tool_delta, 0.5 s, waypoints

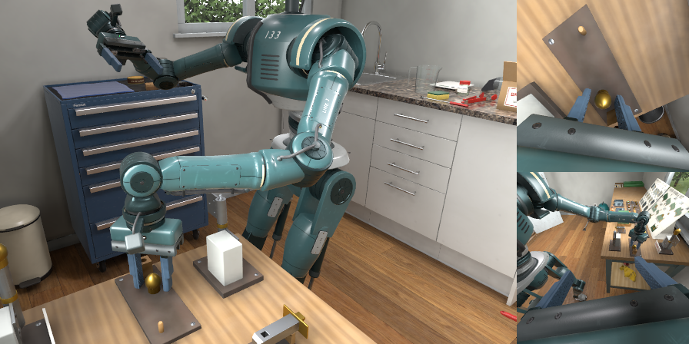R -303 133 1008, 62 47 -63, -64 -16 -75, 110. L -189 450 566, 0 100 -1, -99 0 14, 44. Base. Camera 479, 0 38 92, 100 0 0

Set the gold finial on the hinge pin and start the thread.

R500500500 L500500500500500500478
